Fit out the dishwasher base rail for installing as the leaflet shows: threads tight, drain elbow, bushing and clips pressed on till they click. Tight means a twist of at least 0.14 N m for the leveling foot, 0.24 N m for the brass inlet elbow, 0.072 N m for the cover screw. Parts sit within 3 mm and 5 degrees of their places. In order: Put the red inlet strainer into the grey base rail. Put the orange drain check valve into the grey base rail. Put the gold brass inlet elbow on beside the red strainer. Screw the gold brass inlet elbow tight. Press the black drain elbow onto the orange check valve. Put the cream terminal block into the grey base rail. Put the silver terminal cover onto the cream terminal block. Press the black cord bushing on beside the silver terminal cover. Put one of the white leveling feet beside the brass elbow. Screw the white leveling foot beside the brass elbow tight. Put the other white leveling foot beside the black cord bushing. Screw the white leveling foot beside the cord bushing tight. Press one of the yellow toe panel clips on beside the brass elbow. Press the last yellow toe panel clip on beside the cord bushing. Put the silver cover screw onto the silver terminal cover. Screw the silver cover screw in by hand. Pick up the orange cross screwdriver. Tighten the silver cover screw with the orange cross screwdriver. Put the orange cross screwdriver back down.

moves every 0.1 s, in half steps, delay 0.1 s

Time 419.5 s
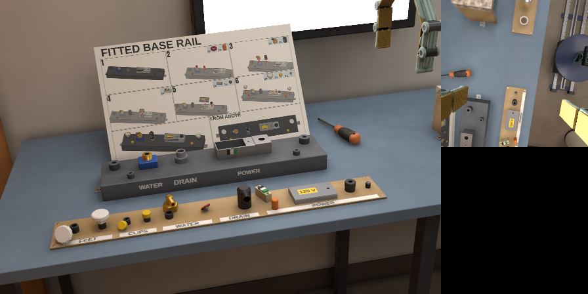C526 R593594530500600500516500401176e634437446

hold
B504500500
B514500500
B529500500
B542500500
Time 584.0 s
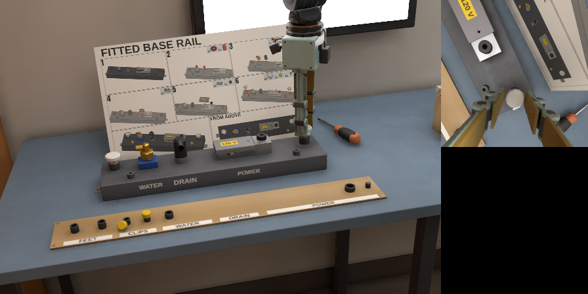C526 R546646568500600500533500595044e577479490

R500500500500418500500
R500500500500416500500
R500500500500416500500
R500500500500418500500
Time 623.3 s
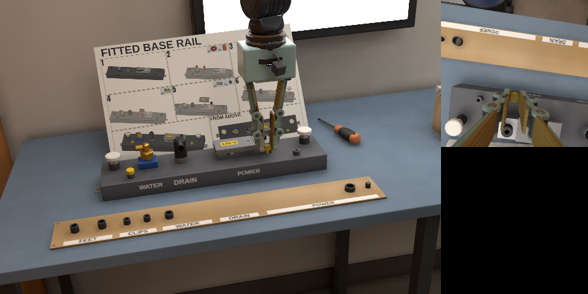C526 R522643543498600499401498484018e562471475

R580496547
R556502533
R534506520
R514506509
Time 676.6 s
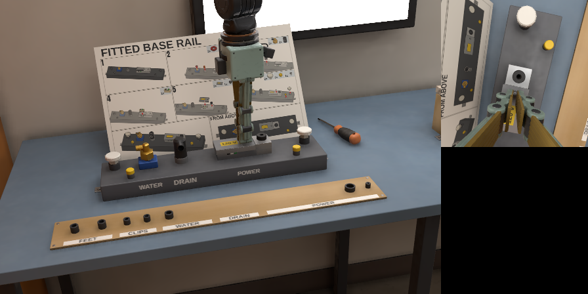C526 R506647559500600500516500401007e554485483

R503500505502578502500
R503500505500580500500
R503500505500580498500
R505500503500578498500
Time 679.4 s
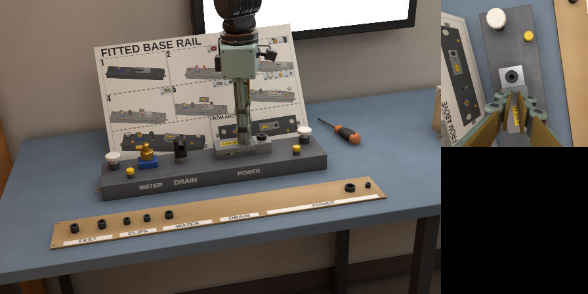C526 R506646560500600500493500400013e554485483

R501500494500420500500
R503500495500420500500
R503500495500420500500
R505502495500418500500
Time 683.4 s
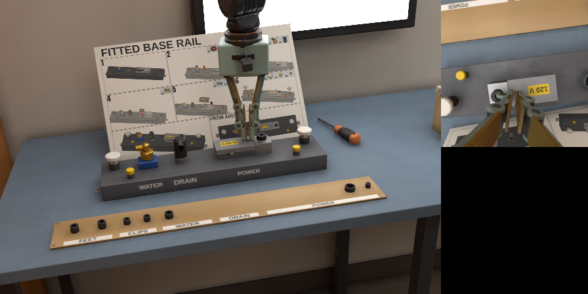C526 R509647562500600500401500510008e556486485

hold
R500500500500498500500
hold
hold
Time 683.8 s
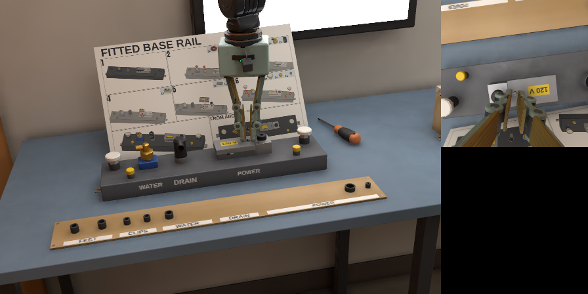C526 R509647562500600500401500510012e556486485

hold
R502478500502504500500
R509458504505510503530
R531452509512530509500
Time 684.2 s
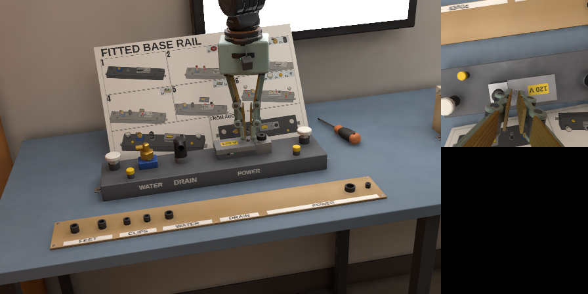C526 R509644562500600501401500512012e556485484

R551466518519550515500
R565480521522562519500
R571488522523568524500
R572496524523570528500
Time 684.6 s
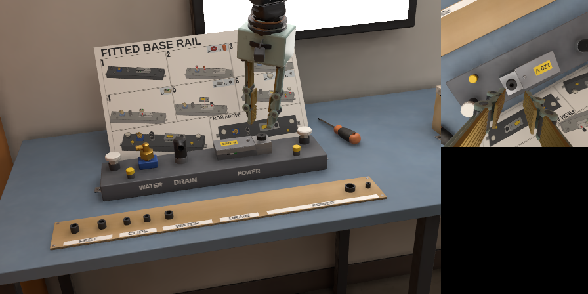C526 R520637566492598516413485546043e566473478

R572496524520570529500
R573498522518568531500
R571500522517564533500
R554500516513546525500
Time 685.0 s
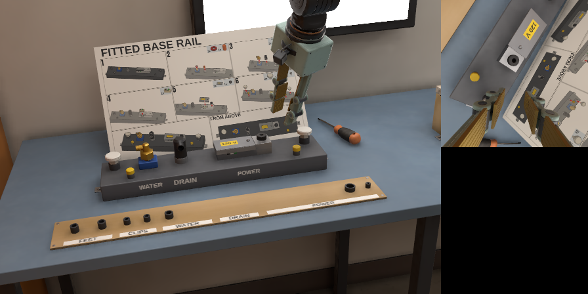C526 R536637571483592537452460578042e577465476

R532500511507528516500
R523500509504516511500
R526502510504514511500
R523500507504516511500
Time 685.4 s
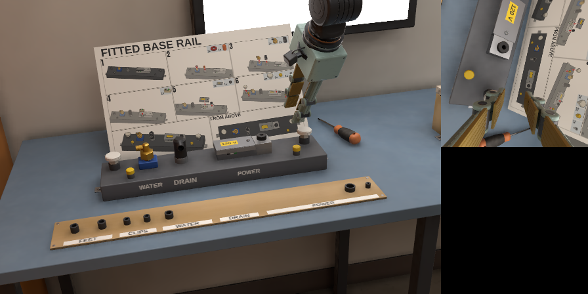C526 R542637573481587546475451583042e581464476

R519500506504516511500
R519498508504516511500
R527500508505520515500
R544500514506536526500
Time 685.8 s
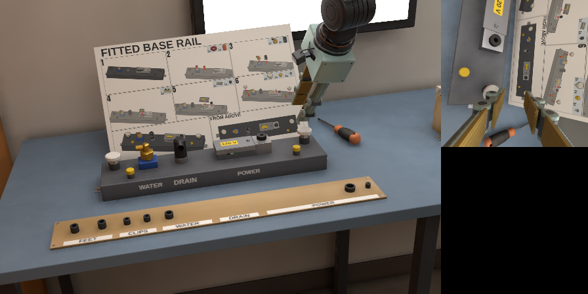C526 R546637574479584550490447584042e584463477

R561500520510550539500
R569500524512556548500
R572500524513556552500
R574502525514554554500
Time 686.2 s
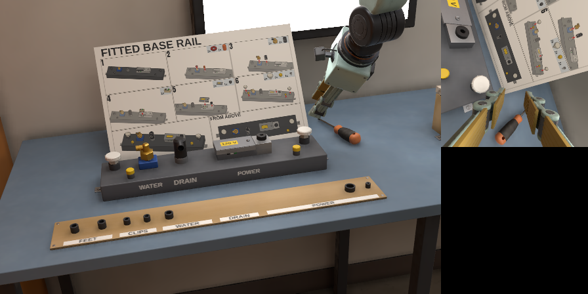C526 R559637579476574563536446576042e591465481

R573508522514552556500
R571518522512548558500
R567530521510544556500
R555552520506534544500
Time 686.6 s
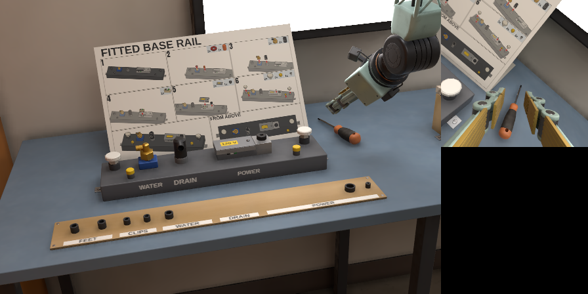C526 R574639583475558577579466551042e599473491

R538566513505524532500
R521562509502514517500
R507544504501506506500
R500520500
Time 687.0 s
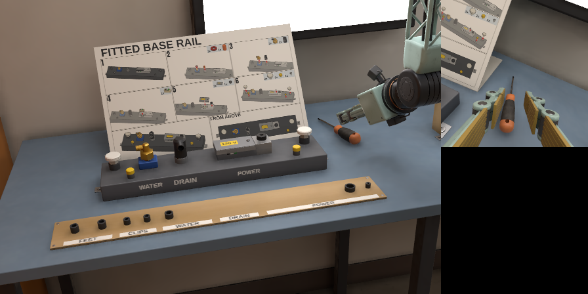C526 R581650586476552582591483538042e604488504

R500508498
hold
hold
R502518500
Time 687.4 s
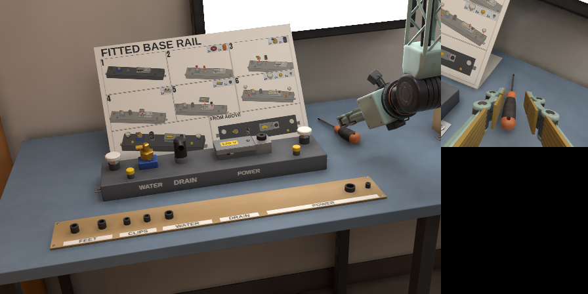C526 R582652586476552582591483537042e603491506

R502534500
R502544502
R502542500
R502534500
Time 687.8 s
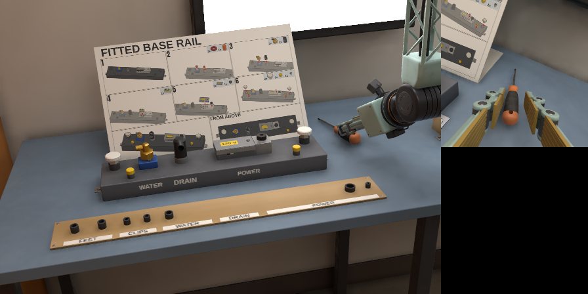C526 R582659586476552582591483537042e603496509

R502526500
R500512498
hold
hold
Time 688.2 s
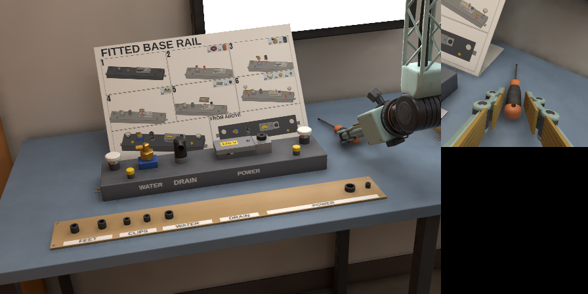C526 R582664586476552582591483537042e603502512

R500500500498502500479
hold
R500500500500500500500
R500500500
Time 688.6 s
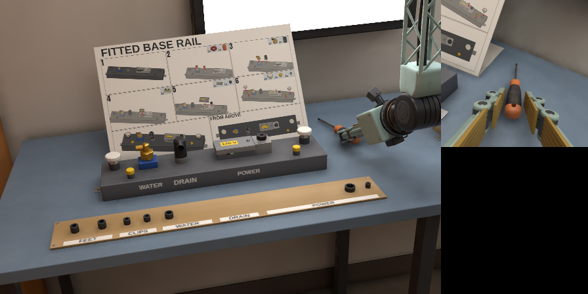C526 R582663586477552582591483537037e602501512

hold
hold
hold
hold
R500476500
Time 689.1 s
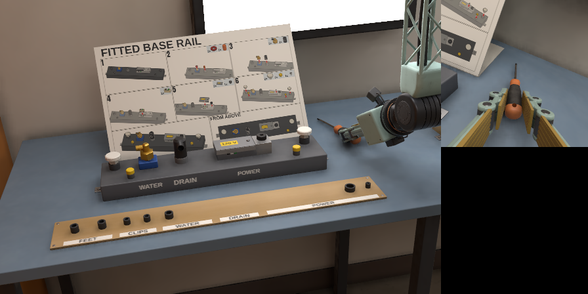C526 R582664586477552582591483537031e602501512

R500450500502500500500
R500422500504500501500
R498408502506498499500
R496398499510498500500
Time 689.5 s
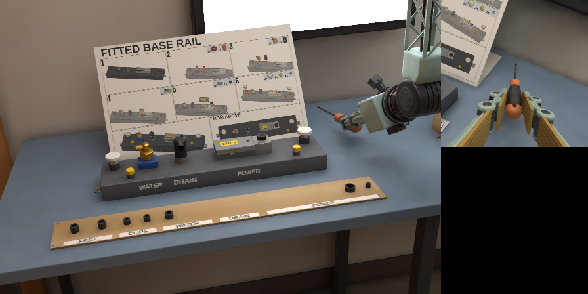C526 R582652586477551583591482537031e603493507

R497396497511498498500
R494396499511496498500
R492392498511494496500
R488390497514492493500
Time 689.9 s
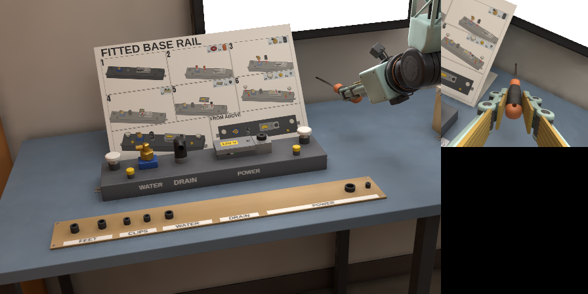C526 R581630585475546586590478538031e605477495

R483390494513490489500
R476390490512486482500
R466392486512480474500
R449412480509470459500
